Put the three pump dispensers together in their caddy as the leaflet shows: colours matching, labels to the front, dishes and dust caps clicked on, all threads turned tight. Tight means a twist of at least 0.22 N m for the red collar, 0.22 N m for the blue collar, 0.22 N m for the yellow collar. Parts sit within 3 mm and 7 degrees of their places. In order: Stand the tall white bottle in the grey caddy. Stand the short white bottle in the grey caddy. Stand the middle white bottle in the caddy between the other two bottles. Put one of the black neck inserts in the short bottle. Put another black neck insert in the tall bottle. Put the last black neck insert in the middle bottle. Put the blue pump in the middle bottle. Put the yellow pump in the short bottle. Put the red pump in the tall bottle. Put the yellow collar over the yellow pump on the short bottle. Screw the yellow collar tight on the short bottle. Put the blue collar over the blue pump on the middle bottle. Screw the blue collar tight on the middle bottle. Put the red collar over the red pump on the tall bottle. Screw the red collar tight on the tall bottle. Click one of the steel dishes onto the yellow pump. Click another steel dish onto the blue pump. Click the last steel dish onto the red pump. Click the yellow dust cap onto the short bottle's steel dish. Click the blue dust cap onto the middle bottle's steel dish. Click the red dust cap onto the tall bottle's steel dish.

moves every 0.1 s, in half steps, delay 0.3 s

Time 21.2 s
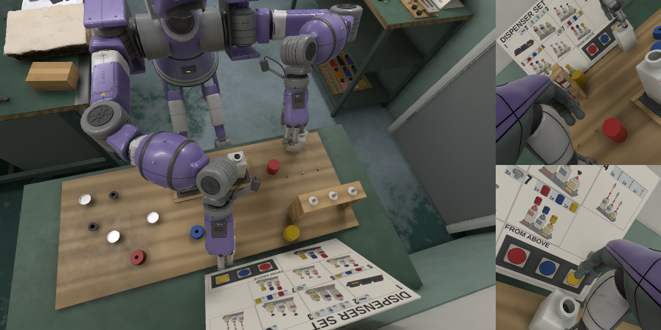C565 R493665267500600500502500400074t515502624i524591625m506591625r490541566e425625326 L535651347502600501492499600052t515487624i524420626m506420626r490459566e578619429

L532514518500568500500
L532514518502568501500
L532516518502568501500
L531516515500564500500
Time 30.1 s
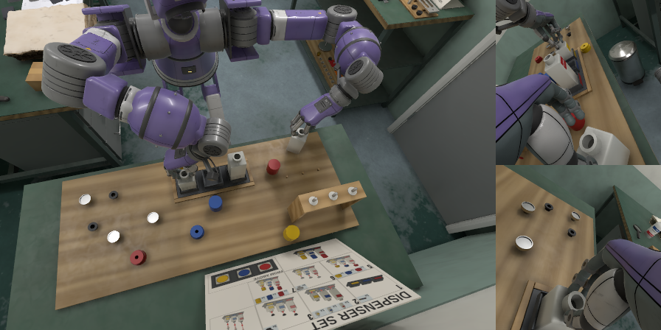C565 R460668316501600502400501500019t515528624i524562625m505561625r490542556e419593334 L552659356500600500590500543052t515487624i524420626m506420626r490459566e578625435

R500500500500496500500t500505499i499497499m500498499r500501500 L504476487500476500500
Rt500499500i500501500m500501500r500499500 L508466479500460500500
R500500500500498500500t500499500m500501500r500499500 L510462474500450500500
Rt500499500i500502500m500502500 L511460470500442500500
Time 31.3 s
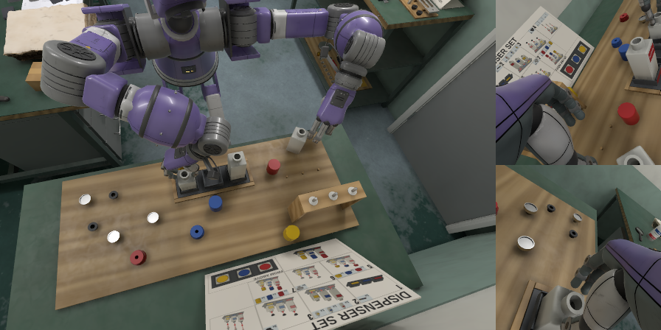C565 R459668316501600502400501498041t515518624i524574626m505574626r490541559e419591334 L556643345500600501539499592050t515486624i524421626m506421626r490459566e578621433

R434458477498434499500 L504484485500468500500
R434460477500434500500e385500517 L502490492
R436460477500436500500e378526512 L501496498500494500500
R434462477498434499500e373542515
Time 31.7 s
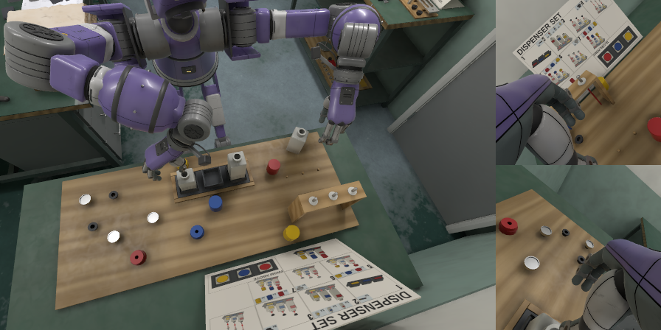C565 R450657313500600502406501466050t515514624i524579625m506579626r490540565e406585337 L558636339500600500498500600050t515486624i524421626m506421626r490459566e578618429

R432464476498434499500e372552523
R434468477498434499500e378562531
R438472478500436500500e390574535
R438472478500434500500e401584538
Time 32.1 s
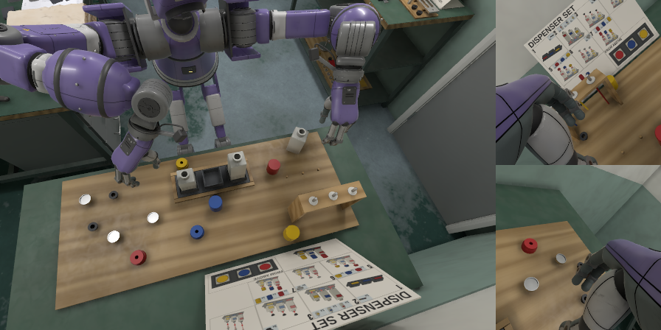C565 R437649308500600502432501427050t515514624i524579625m506579626r490540566e381588340 L558635338500600500490500600050t515486624i524421626m506421626r490459566e578617427

R440474478498436499500e412578545
R438476478498436499500e425568551
R438476478498434499500
R440476478500436500500
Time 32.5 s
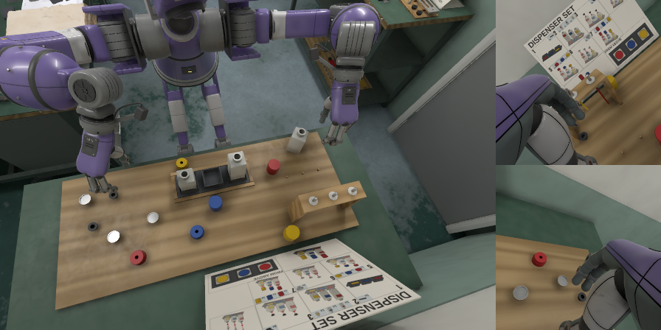C565 R423642303500600501472501404050t515514624i524579625m506579626r490540566e358603347 L558635338500600500490500600050t515486624i524421626m506421626r490459566e578617427

R445478480498440499500
R455484483498450499500
R466488488498464499500
R483492495500482500500
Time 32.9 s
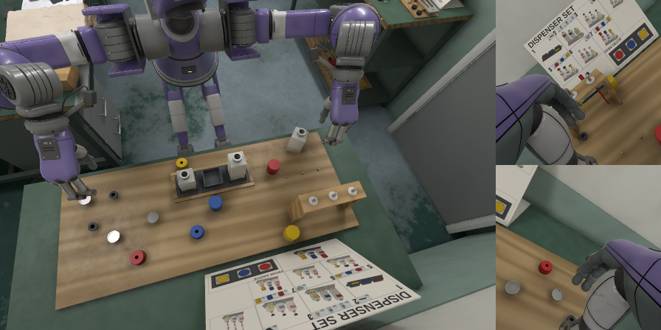C565 R411637299500600500517500401050t515514624i524579625m506579626r490540566e344614358 L558635338500600500491500600050t515486624i524421626m506421626r490459566e578617427

hold
hold
hold
hold
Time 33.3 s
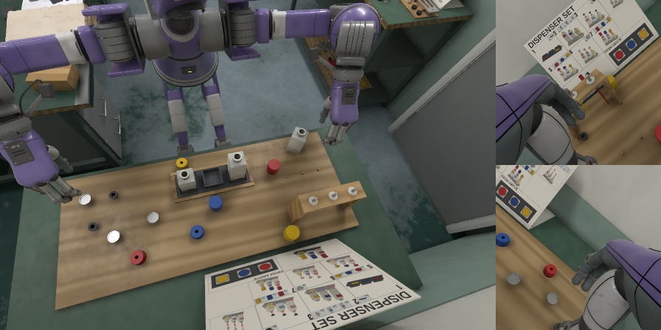C565 R403635296500600500542499409050t515514624i524579625m506579626r490540566e341617363 L558635338500600500491500600050t515486624i524421626m506421626r490459566e578617427

B500504500
B501512500
B501520500
B501527500
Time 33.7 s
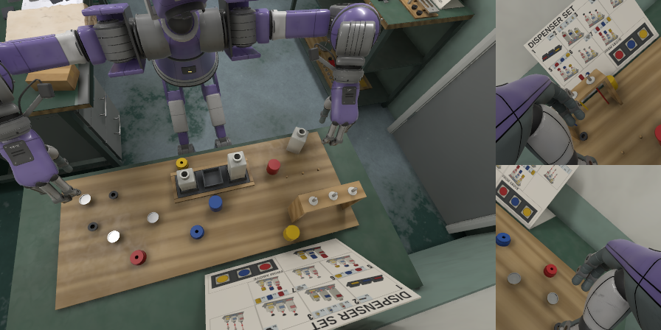C565 R403635296500600500542500409050t515514624i524579625m506579626r490540566e341617363 L558635338500600500491500600050t515486624i524421626m506421626r490459566e578617427

B500531499
R500500500 L500500500 B500534499
B500533500
B501530500
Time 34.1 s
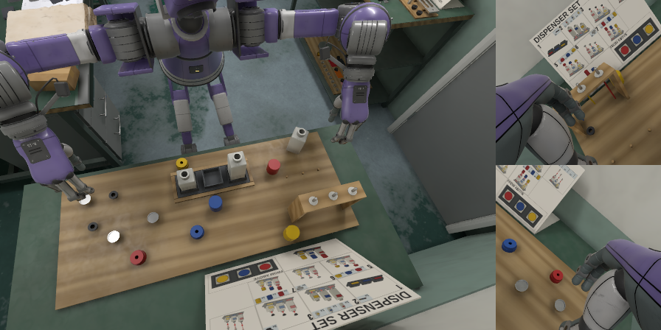C565 R412635298500600500542500409050t515514624i524579625m506579626r490540566e348617364 L566635340500600501491499600050t515486624i524421626m506421626r490459566e585617428

B501524500
B501517500
B500508500
hold
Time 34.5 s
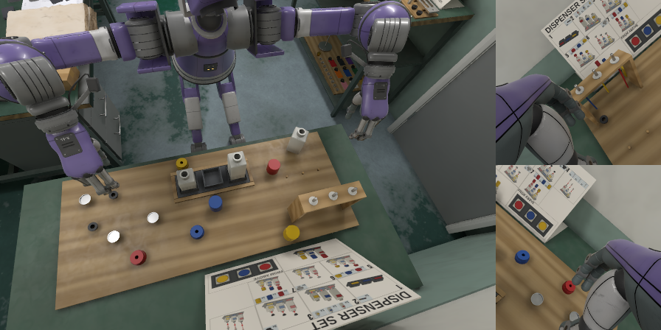C565 R425635301500600500542500409050t515514624i524579625m506579626r490540566e361617368 L579635343500600500491500600050t515486624i524421626m506421626r490459566e598617432

hold
hold
hold
hold
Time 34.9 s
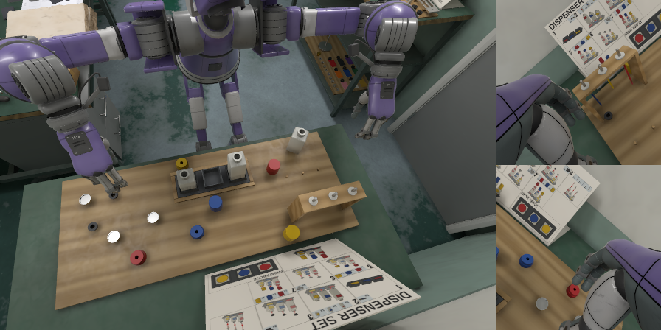C565 R428635302500600500542500409050t515514624i524579625m506579626r490540566e365617369 L582635344500600500491500600050t515486624i524421626m506421626r490459566e602617433

hold
hold
L488506505500514500500t500501500i500499500m500499500
L474514511500530500500
L462524516500544500500
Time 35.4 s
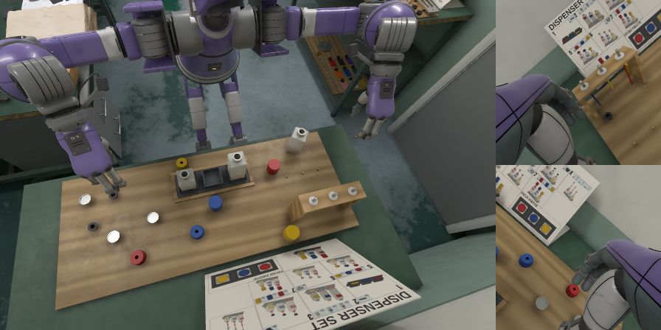C565 R427635302500600500542500409050t515514624i524579625m506579626r490540566e365617369 L582635344500600500491500600050t515486624i524421626m506421626r490459566e602617433

L455530518500556500500
L453534520500564500500
L453536520499564502500
L455538518499564502500
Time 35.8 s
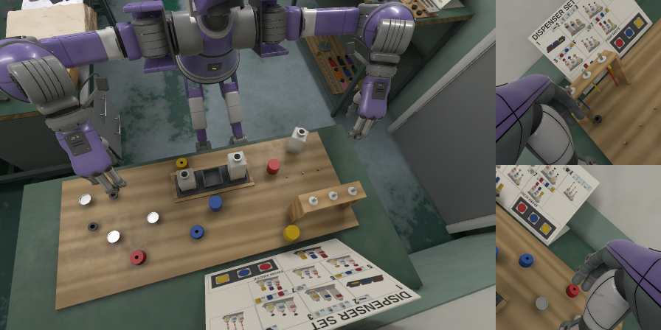C565 R427635302500600500542500409050t515514624i524579625m506579626r490540566e365617369 L577637346500600501509499600052t515486624i524420626m506420626r490459566e602618434

L458536517499564502500
L460534515500564500500
L463532514500564500500
L464534515500564500500e498498472
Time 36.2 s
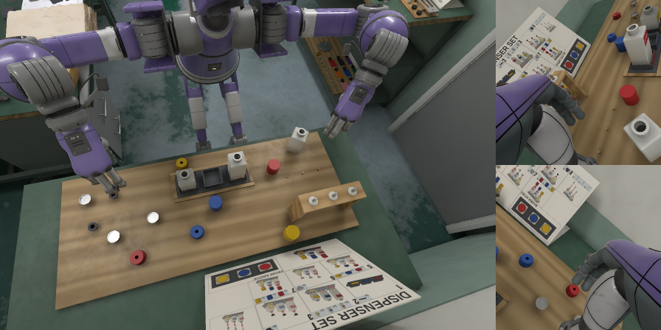C565 R427635302500600500542500409050t515514624i524579625m506579626r490540566e365617369 L568645350500600500552500586052t515487624i524420626m506420626r490459566e602621435

L464534515502564501500e499496468
L467532513500562500500e498498464
L468530511500558500500e497504460
L474524509500546500500e495500465
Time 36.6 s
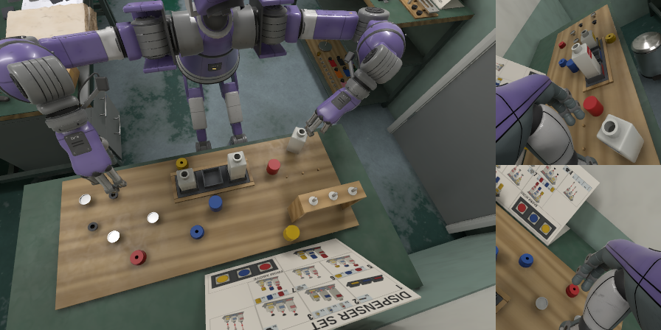C565 R427635302500600500542500409050t515514624i524579625m506579626r490540566e365617369 L560652353500600500584500554052t515487624i524420626m506420626r490459566e602622431

L481518507502534501500
L490510505502518501500
hold
hold
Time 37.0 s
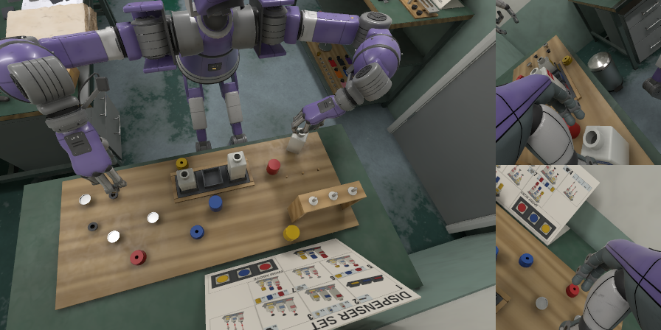C565 R427635302500600500542500409050t515514624i524579625m506579626r490540566e365617369 L554657355500600499598500520052t515487624i524420626m506420626r490459566e602622424

hold
hold
Re500500500 Le501514498
Le499524498
Le499530496
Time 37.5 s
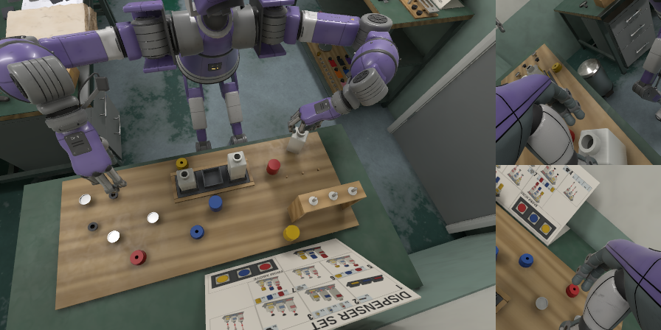C565 R427635302500600500542500409050t515514624i524579625m506579626r490540566e365617369 L552659356500600500600500509052t515487624i524420626m506420626r490459566e602622422

Le498526491
Le498526491
L500504500t500495500i500505500m500506500
L502512501498500499500
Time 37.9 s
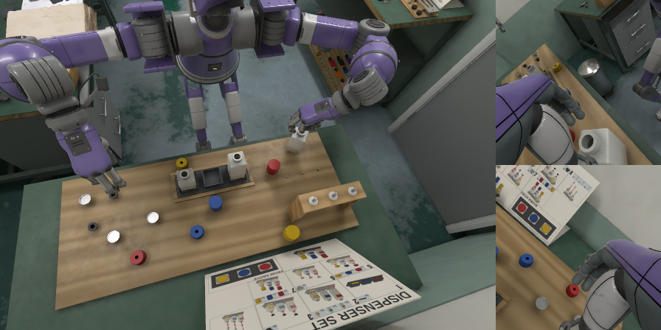C565 R427635302500600500542500409050t515514624i524579625m506579626r490540566e365617369 L552659356500600500600500509052t515487624i524420626m506420626r490459566e602626421

L502520501t500495500i500505500m500506500
L502526501t500496500i500506500m500506500
L502522501t500496500i500506500m500506500
L500516500t500496500i500506500m500506500
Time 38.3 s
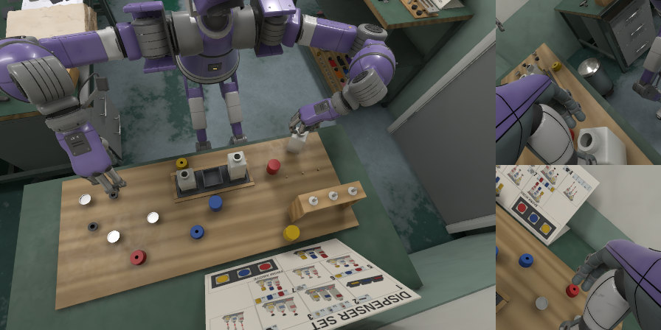C565 R427635302500600500542500409050t515514624i524579625m506579626r490540566e365617369 L552660356500600500600500509043t515483624i524424626m506425626r490459566e602629421

L500508500t500496500i500506500m500506500
L500504500t500495500i500506500m500506500
Lt500495500i500506500m500506500
Lt500495500i500506500m500506500
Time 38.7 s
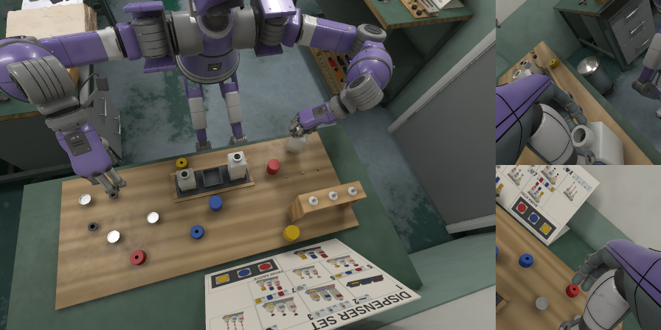C565 R427635302500600500542500409050t515514624i524579625m506579626r490540566e365617369 L552665356500600500600500509031t515478625i524431626m506432626r490459566e602630422

Lt500499500i500506500m500500499
Lt500492498i499504499m500504498
L498490499500498500500t501483495i498506497m500507496r500500497
L493466496500492500500t502480494i498508496m499510496
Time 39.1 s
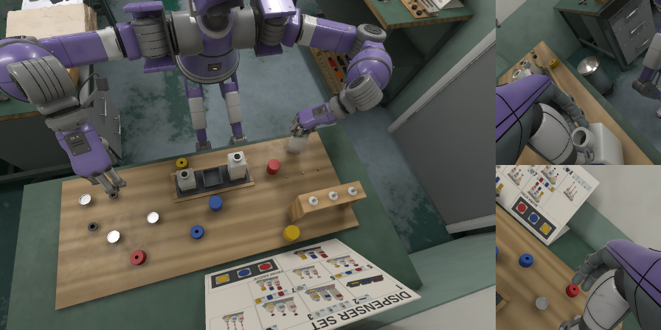C565 R427635302500600500542500409050t515514624i524579625m506579626r490540566e365617369 L552664356500600499600500509022t515475625i524438626m506438626r490459566e602630422

L478444489500478500500t501485496i499507497m499508497r500500497
L452434478500458500500r500500497
L434436470500442500500t501485496i499508498
L427436466499436502500t501484496m500509497r500500497
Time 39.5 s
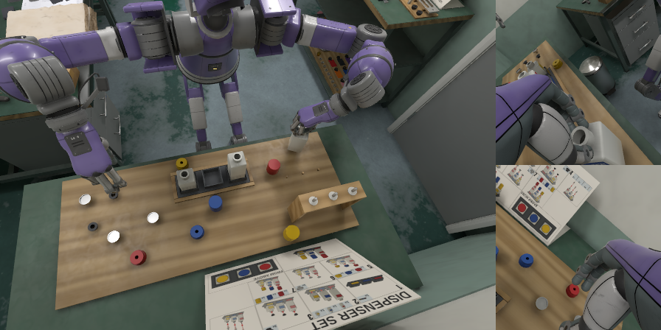C565 R427635302500600500542500409050t515514624i524579625m506579626r490540566e365617369 L552662356500600500599500511020t515473624i524438625m506438625r490459563e602630421

L425436466499436502500t501482494i498509497m500510496r500499497
L425436466499434502500t501479493i498510496
L425438466500434500500r500499498
L425438466500434500500t501480494r500499498
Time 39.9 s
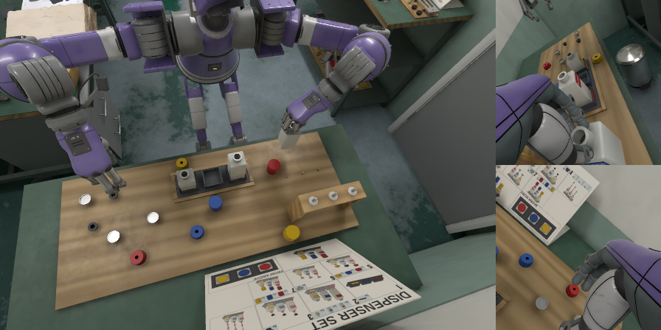C565 R427635302500600500542500409050t515514624i524579625m506579626r490540566e365617369 L538647349500600500586500551019t516473624i524438625m506438625r490459559e601626416

L423438463499434502500m500511495e451428423
L421442463498434501500e437420421
L419444462498434501500e423418421
L416448461500434500500e404414422
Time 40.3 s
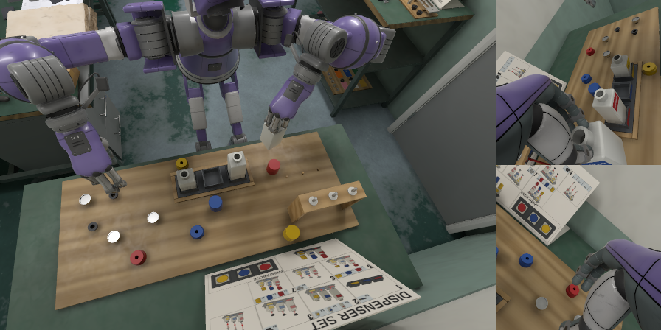C565 R427635302500600500542500409050t515514624i524579625m506579626r490540566e365617369 L523634342501600500554499584019t516472624i524438625m506438625r490458556e595616402

L410458457500434500500e388418426
L403472455498436499500e374426432
L399496454498438501500e366444438
L405528456498438499500e366464446
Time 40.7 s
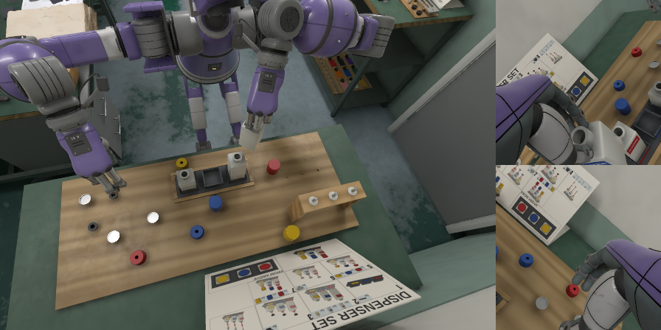C565 R427635302500600500542500409050t515514624i524579625m506579626r490540566e365617369 L506623334500600501511499599019t516472624i524438625m506438625r490457556e579599386

L417560461500440500500e375482455
L438586469500446500500e399506460
L462604481498452501500e426530462
L482612491498456501500e450544465
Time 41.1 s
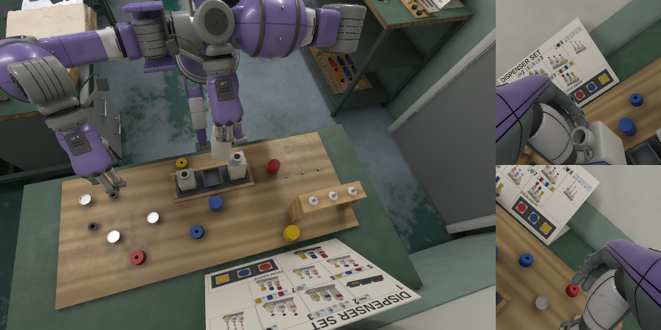C565 R427635302500600500542500409050t515514624i524579625m506579626r490540566e365617369 L486624325501600500467500594019t516472624i524438625m506438625r490457556e553587373

L496598499498464501500e469542472
L500578500500478500500e487538480
L502552501e494534484
L500526500500498500500e503524490
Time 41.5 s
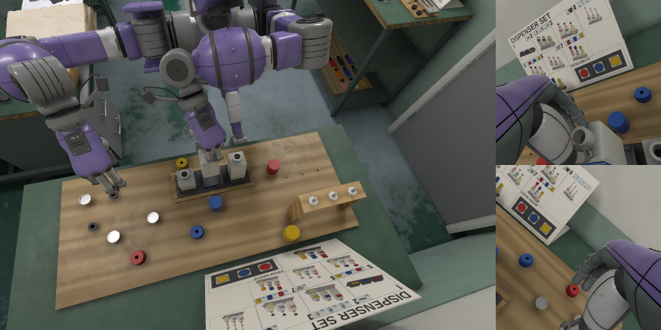C565 R427635302500600500542500409050t515514624i524579625m506579626r490540566e365617369 L479645321500600500437500578019t516472624i524438625m506438625r490457556e536591365

Le499510496
Lt500480494i498510497m500510496
hold
L500500500500502500500
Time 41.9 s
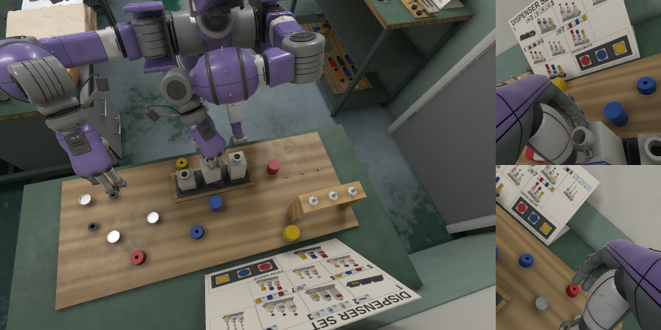C565 R427635302500600500542500409050t515514624i524579625m506579626r490540566e365617369 L479655321500600499432500574019t516472624i524438625m506438625r490457556e534598362

L500500500502506501500
L502502499502508499500
L502502499502510499500
L501504498502510499500
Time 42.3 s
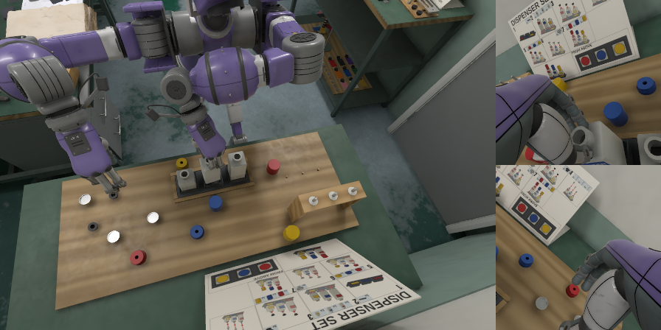C565 R427635302500600500542500409050t515514624i524579625m506579626r490540566e365617369 L479655321500600499433501574019t515472624i524438625m506438625r490457556e534599362

L501502498502510499500
L501502498502508499500
L502502501502508499500
L500506500502508499500
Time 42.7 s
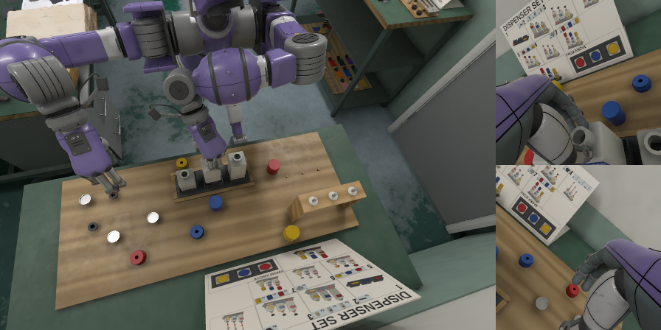C565 R427635302500600500542500409050t515514624i524579625m506579626r490540566e365617369 L479655321501600501438500579019t515472624i524438625m506438625r490457556e535599362

L500512500
L500520500
L500526500
L500526500
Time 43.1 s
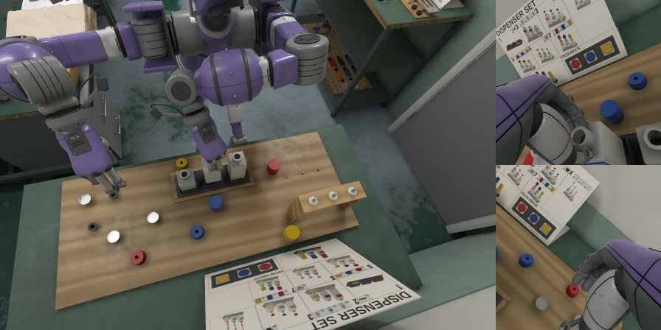C565 R427635302500600500542500409050t515514624i524579625m506579626r490540566e365617369 L480656321502600503443499582019t515472624i524438625m506438625r490457556e536599362

L500522500
L500516500
L500510500
L500506500
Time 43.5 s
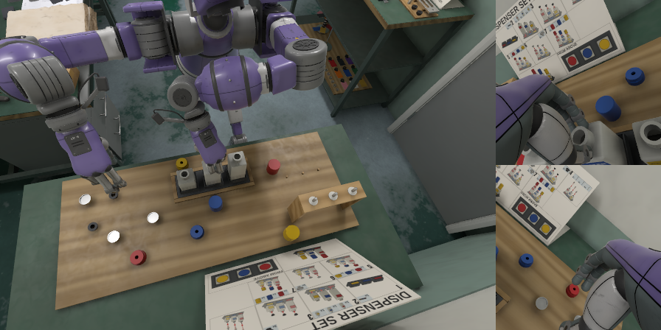C565 R427635302500600500542500409050t515514624i524579625m506579626r490540566e365617369 L480661321502600503443499582019t515472624i524438625m506438626r490457556e536602361

hold
hold
R487520500500498500500t500502500i500498500m500497500 L500500500500498500500t500483495i499508497m500509496
R474542503500496500500t500505500i500495500m500495500 L500500500500496500500t500494499i500503500m500503499
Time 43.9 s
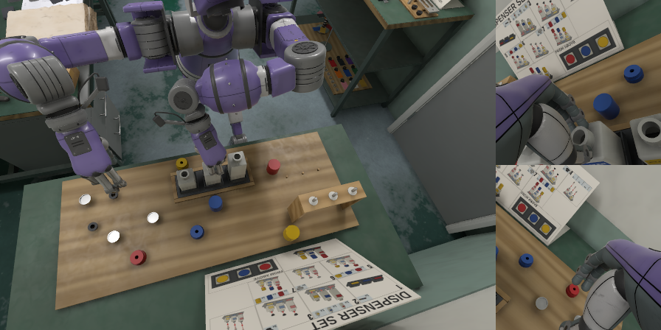C565 R427635302500600500542500409050t515514624i524579625m506579626r490540566e365617369 L479663321502600503443499582019t515472624i524438625m506438625r490457556e536603360

R459568505500494500500i500495500m500495500 Lt500501500i500499500m500499500e498494501
R455580506500492500500t500501500i500499500m500499500 L500500500t500501500
R450592506500490500500t500506499i500497499m500497499r500500499 Lt500501500i499498500m500498500
R450592506500490500500t500501500i500499500m500499500r500500501 Lt500502500i500498500m500498500
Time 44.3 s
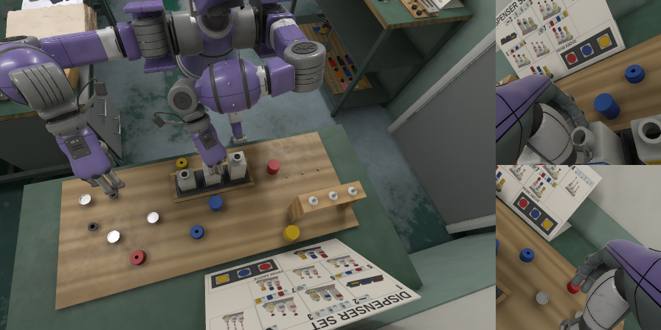C565 R424640303500600500544500410043t515517624i524576626m506575625r490540566e363619371 L479663321502600503441499581021t515473624i524438626m507438626r490457556e536603360

R450596506500490500500t500504500i500497500m500497500r500499500 Lt500505500i500494500m500494500r500500501
R452592507500490500500t500511498i499494499m500494498r500500498 L500496500t500509500i500486500m500488500r500501505
R452594507500490500500t500499500i500501500m500501500r499500500 L502474501t500510500i500485500m500487500r500501505
R457584506500490500500i500502501r500500501 L510450503t500506500i500491500r500501505
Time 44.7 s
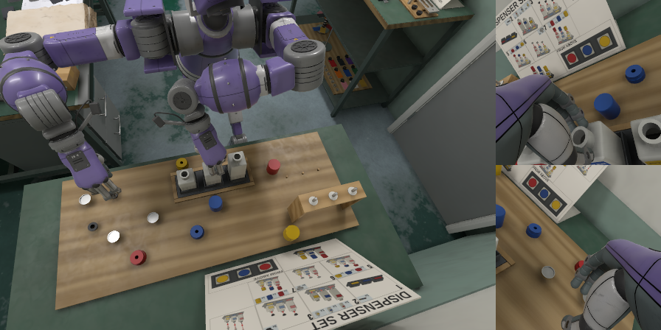C565 R414659304500600500550500413037t515521624i524573625m506573625r490540566e358626381 L480663321502600503441499581026t515476624i524436625m507435626r490457556e536602361

R467566505 L539442509500506500500r500501505
R476550503500496500500i500501500 L572444517499510502500r500501504e580468534
R489526501 L596452522499512502500r500501503e602474544
R496508499500498500500 L602456523500512500500e608482552
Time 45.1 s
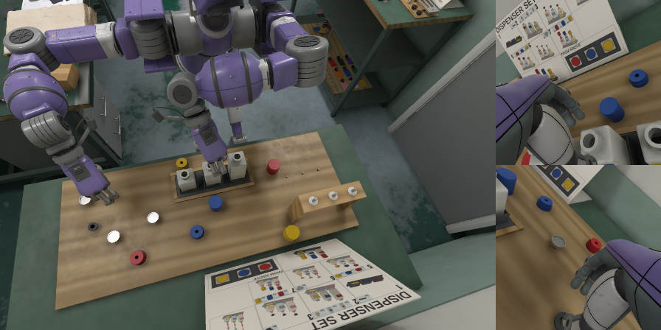C565 R405677305500600500556500417036t515522624i524573626m506573625r490540566e356629389 L481656322502600503442499581049t515485624i524421625m507421626r490459562e537600361

R500500500 L603464524500514500500e606494558
L603470524500514500500e604502564
L607476525502514501500e602510571
L608478523500514500500e596516578
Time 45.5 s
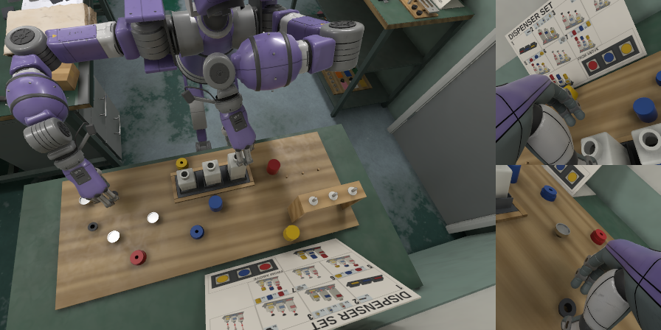C565 R403682305500600500557500418038t515520624i524573625m506573625r490540566e355629390 L500647326502600502449499586050t515486624i524421625m507421626r490460566e555595370

L608482523500514500500e590524584
L605484524500516500500e584530591
L609484525502518501500e579534600
L609486525500518500500e568538601
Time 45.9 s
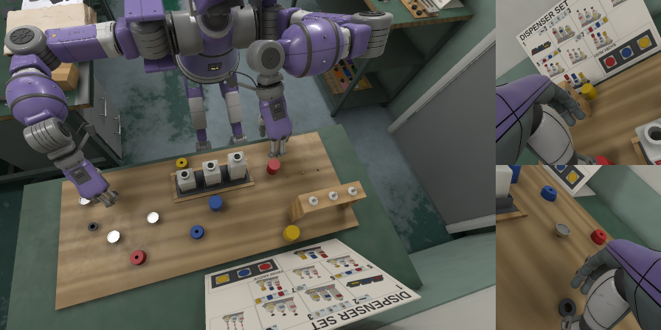C565 R403682305500600500557500418038t515520624i524573625m506573625r490540566e355629390 L519642330501600501457499590050t515486624i524421625m507421626r490460566e577597384

L607488525499518502500e553540597
L609490525500518500500
L607490525500518500500
L610488524500518500500
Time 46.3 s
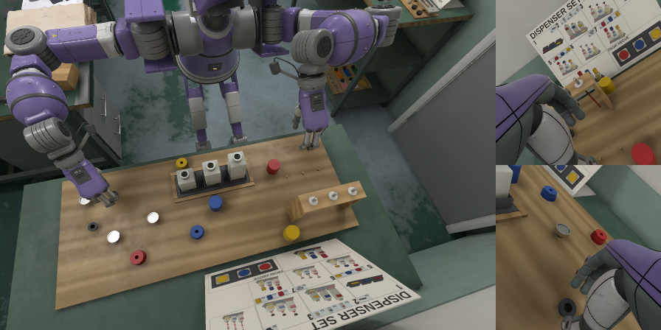C565 R403682305500600500557500418038t515520624i524573625m506573625r490540566e355630390 L544638336501600501470500595050t515486624i524421625m507421626r490460566e593604404

L603490524499516502500
L598492522500516500500
L576494518500512500500
L557494512500510500500
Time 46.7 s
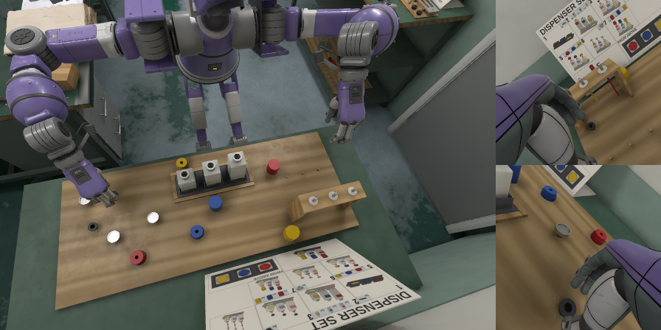C565 R403682305500600500557500418038t515520624i524573625m506573625r490540566e355630390 L564637340500600501481499598050t515486624i524421625m507421626r490460566e600613423

L527496506
hold
hold
hold
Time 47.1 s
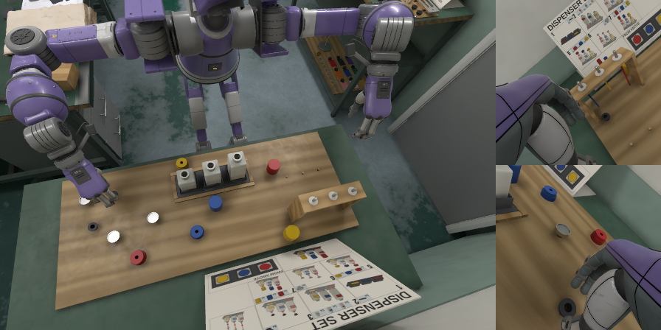C565 R403682305500600500557500418038t515520624i524573625m506573625r490540566e355630390 L581635344499600500491500600050t515486624i524421625m507421626r490460566e602618432

hold
R500510500
R498518501t500505500i500498500m500498500r500500499
R498524501t500501500i500499500m500499500r499500500
R498522501t500506499i500497499m500497499r500500499
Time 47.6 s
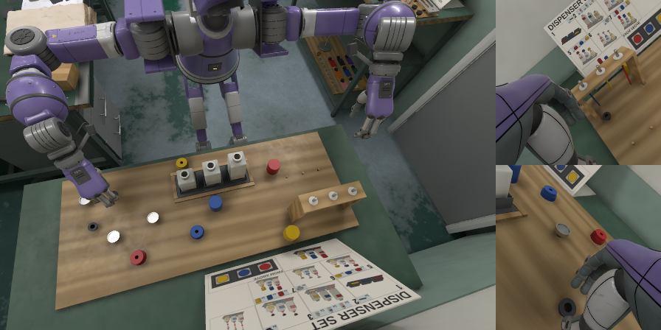C565 R403682305500600500557500418038t515520624i524573625m506573625r490540566e355630390 L581635344500600500491500600050t515486624i524421625m507421626r490460566e602618433

R500516500t500499500i501500500m500500501r500500501
R500510500i500501500m500501500
R500506500
hold
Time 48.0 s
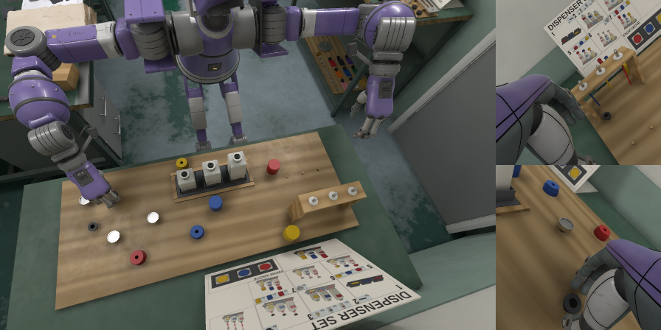C565 R402686306500600500557500418033t515523624i523571625m506572625r490540566e355630390 L581635344500600500491500600050t515486624i524421625m507421626r490460566e602618433

hold
hold
Rt500505500i500495500m500495500
Rt500510500i500490500m500489500
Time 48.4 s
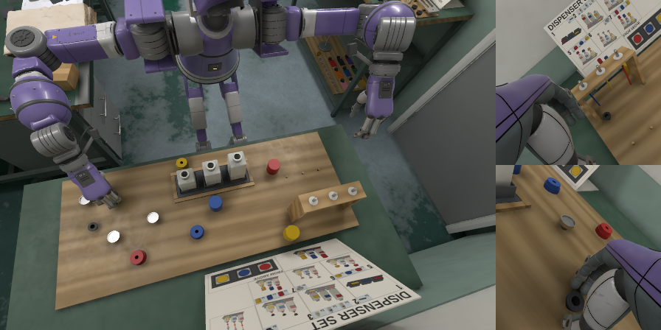C565 R402687306500600500557500418035t515522624i524572625m506573625r490540567e355630390 L581635344500600500491500600050t515486624i524421625m507421626r490460566e602618433

Rt500510500i500489500m500489500
Rt500503500i500499500m500499500r500500499
Rt500502499i500501499m500501499r500500497
Rt500506499i500499500m500498499
R508490500498498499500t500505499i500497500m500496499r500500497
